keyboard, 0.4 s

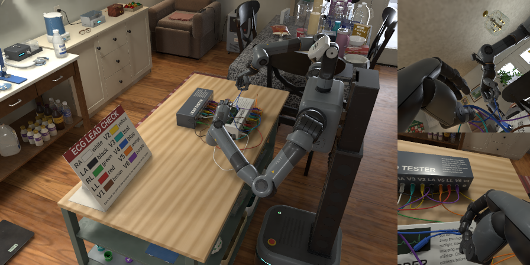R 243 964 1803, -7 94 -34, -59 24 77, 0, tips 14 42 106, 24 46 108, 6 45 64, -14 43 56. L 151 943 1564, 29 37 88, -10 93 -35, 23, tips 17 -27 124, 25 -66 125, 6 -67 124, -14 -66 121. Base. Camera 1129, 0 57 82, 100 0 0

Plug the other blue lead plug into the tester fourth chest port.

R> d6 f12 w18 q3
